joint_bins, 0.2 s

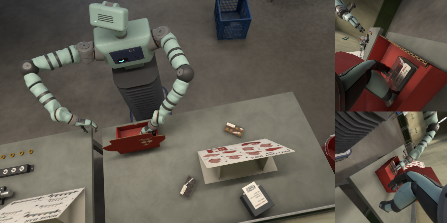R joints 106 92 -119 109 -43 37 71, 471 -301 943, 34 0 -94, 1 100 0, 40, tips 12 13 104, 18 66 105, 3 66 105. L joints 99 38 -116 86 -50 14 115, 533 20 830, 26 0 -97, 1 100 0, 58, tips 13 -8 105, 18 -80 107, 4 -77 105. Torso joints 235. Base. Camera 1011 179 2096, -44 -1 -90, 17 98 -9

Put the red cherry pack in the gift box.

128 128 128 128 128 128 128 126 128 128 128 128 128 128 128 128 128 128 129 128 128 128 128 128 140 128 134 128 128 127 128 128 123 129 128 128 128 128
